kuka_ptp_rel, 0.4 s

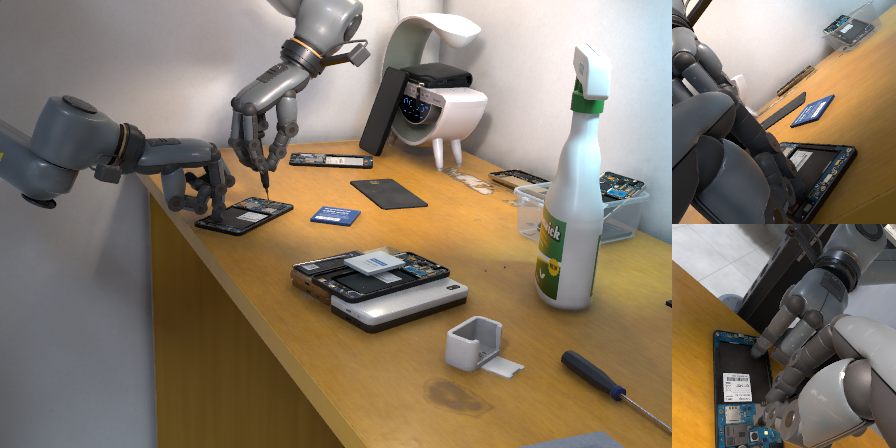R joints 60 25 -67 49 97 -98 -133, 546 -150 71, 0 0 -100, -97 26 0, 0, tips 20 41 122, 24 53 124, 6 57 125, -14 43 56. L joints 10 1 -66 65 -66 -45 97, 465 -154 16, 46 -13 -88, -85 23 -48, 0, tips 23 -44 81, 23 -40 120, 6 -44 75, -13 -40 67. Torso joints 722. Base. Camera -174 -1048 377, 65 68 -32, 73 -68 4

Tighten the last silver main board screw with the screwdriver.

R: PTP_REL {A1 -0.32, A2 -0.81, A3 -0.15, A4 -1.10, A5 -0.41, A6 0.49, A7 -0.55}
